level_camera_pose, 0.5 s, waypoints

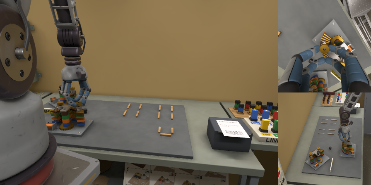R -250 270 720, 0 100 -1, -75 -1 -66, 19, tips 18 -18 147, 18 17 147, -18 8 143, -18 -5 143. Base. Camera 388, 0 31 95, 100 -1 0
R437568430500600499425499434019t500500500i500500500m500500500r500500500 B500500500

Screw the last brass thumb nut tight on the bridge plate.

R442568431499600499411500545004t500506498i500490497m500502502r500498501
